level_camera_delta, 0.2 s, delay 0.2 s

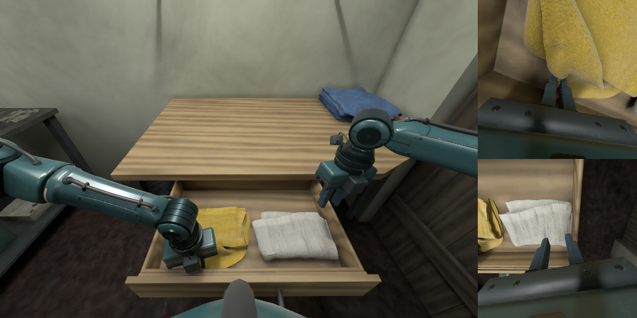R 231 368 296, -5 100 0, 98 5 19, 29. L -104 503 198, 4 100 1, 96 -4 26, 7. Base. Head 0 38. Camera 1181, 0 62 79, 100 0 0

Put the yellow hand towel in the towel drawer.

R500500500500500500500 L503502501499500500495
